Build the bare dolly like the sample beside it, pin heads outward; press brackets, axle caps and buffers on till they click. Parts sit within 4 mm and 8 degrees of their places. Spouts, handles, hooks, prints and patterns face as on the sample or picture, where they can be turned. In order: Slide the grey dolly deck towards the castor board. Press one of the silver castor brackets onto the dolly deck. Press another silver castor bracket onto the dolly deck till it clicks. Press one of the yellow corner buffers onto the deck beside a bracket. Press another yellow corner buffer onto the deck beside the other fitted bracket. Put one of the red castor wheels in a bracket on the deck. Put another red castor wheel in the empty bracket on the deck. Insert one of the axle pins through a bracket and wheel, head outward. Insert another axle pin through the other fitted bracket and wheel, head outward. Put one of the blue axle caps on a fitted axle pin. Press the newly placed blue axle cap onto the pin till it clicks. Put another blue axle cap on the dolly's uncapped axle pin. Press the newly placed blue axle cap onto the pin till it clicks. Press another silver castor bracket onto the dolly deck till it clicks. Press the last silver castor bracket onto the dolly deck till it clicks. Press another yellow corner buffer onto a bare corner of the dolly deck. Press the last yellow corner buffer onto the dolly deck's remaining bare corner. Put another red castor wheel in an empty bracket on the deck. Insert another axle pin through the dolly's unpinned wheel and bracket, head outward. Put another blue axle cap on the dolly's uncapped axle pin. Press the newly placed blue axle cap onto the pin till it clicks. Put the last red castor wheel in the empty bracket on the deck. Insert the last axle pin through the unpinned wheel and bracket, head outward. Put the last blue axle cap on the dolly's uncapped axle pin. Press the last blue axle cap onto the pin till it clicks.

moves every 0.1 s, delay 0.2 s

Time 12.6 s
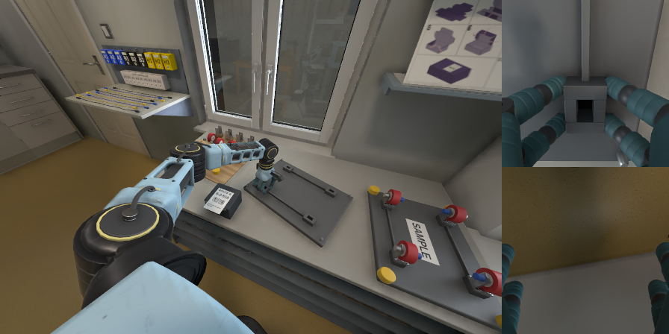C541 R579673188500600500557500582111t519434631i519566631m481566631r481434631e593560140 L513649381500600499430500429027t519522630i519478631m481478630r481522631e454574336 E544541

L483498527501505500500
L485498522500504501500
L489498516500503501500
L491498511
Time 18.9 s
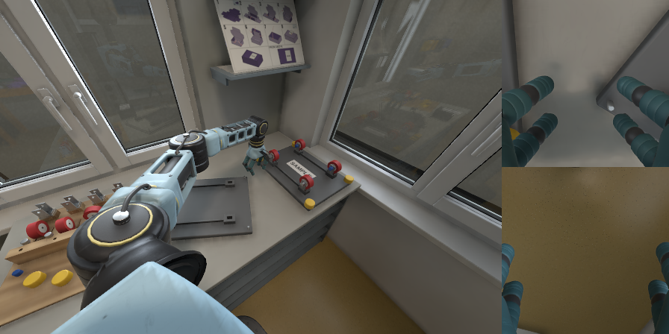C541 R580674188500600500557500582111t519434631i519566631m481566631r481434631e593561140 L504633397500600500422500437050t519533631i519467631m481467631r481533631e457567337 E544541

R499511500 L499511500
hold
hold
hold
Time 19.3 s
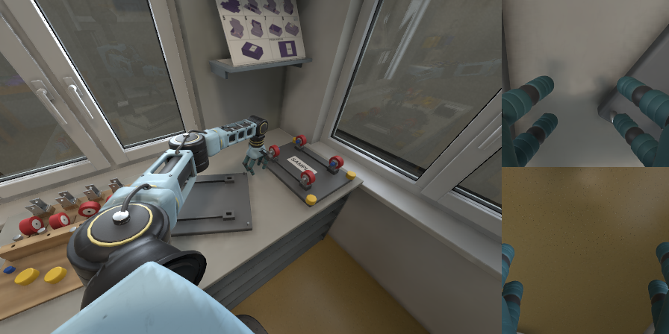C541 R579673188500600500557500582111t519434631i519566631m481566631r481434631e593560140 L504632397500600500422500437050t519533631i519467631m481467631r481533631e457567337 E544541

hold
R500500499 L493497498501497500500t500499500i500502500m500502500r500497500
L484494496501492500500t500494500i500510499m500510499r500490499
L469490494502483501500t500498500i500504500m500504500r500496500
L455487492503476501500t500492499i500512498m500512498r500488498
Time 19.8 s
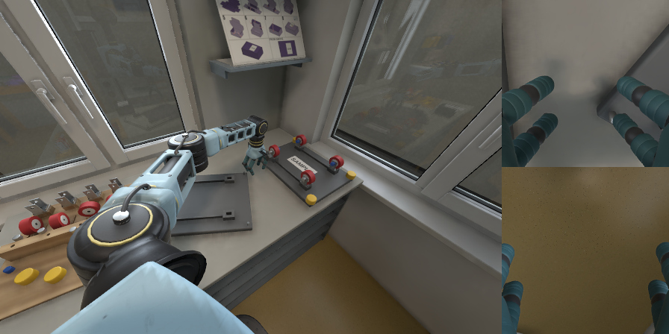C541 R579673188500600500557500582111t519434631i519566631m481566631r481434631e593561140 L503632397500600500423500436049t519533631i519468631m481468631r481532631e456567337 E544541

L442486490504469501500t500501501i500497501m500496501r500503501
L434487489505465500500t500502501m500495501
L429488488506463500500r500507501
L428489488506462500500
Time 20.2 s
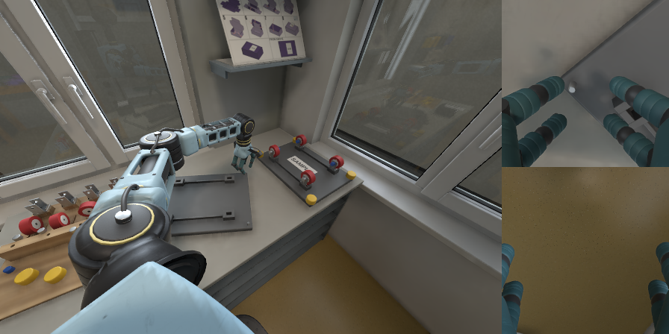C541 R580673188500600500557500582111t519434631i519566631m481566631r481434631e593560140 L487628394498600505446503416038t519528631i519474630m481474630r481526631e440565335 E544541

L427490487506461499500
L427491487506460499500
L426492487507460498500
L426493487507461497500e462482463
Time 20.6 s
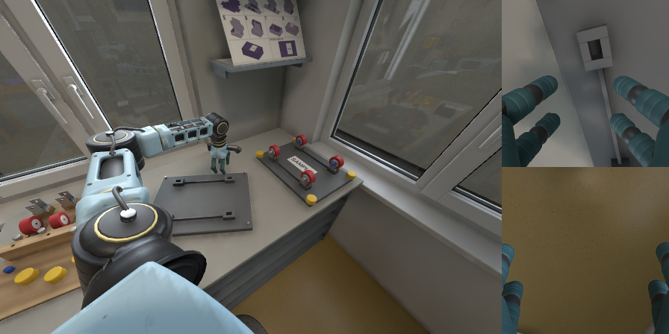C541 R580673188500600500557500582111t519434631i519566631m481566631r481434631e593560140 L461624390496599511490511401045t519530631i519470631m481469631r481531631e419559326 E544541

L426494487508461496500
L427495487508462496500
L428495487508462496500
L429495487508462495500
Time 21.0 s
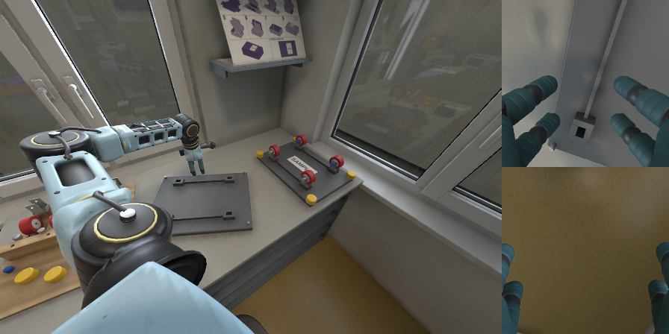C541 R580673188500600500557500582111t519434631i519566631m481566631r481434631e593560140 L432622385492598518543520412045t519530631i519470631m481469631r481531631e403550309 E544541

L428496488509462494500
L427496488509462494500
L427497487509462493500e488497470
L427498487510462493500
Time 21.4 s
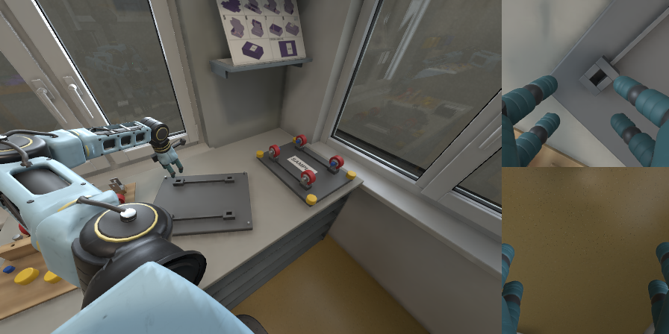C541 R580673188500600500557500582111t519434631i519566631m481566631r481434631e593560140 L410621382489597524576523439045t519530631i519469631m481469631r481531631e398546299 E544541

L427500487510463492500
L428500487511463492500
L429501488511464491500
L431502488511465491500
